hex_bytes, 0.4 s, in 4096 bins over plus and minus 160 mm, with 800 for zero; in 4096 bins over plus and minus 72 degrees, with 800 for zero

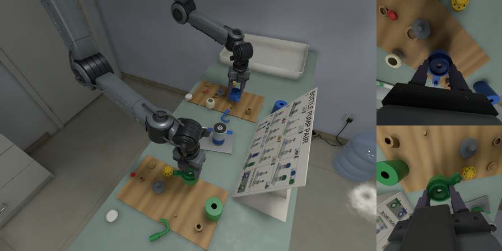R -18 619 321, 0 100 0, -87 0 49, 50. L 221 637 783, 0 100 0, 100 0 4, 50. Base. Camera 724, -3 76 65, 100 4 0

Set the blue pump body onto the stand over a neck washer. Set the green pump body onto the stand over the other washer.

69998A6E58047FD469A707CB6A673B7F77FD58DA8B800800800
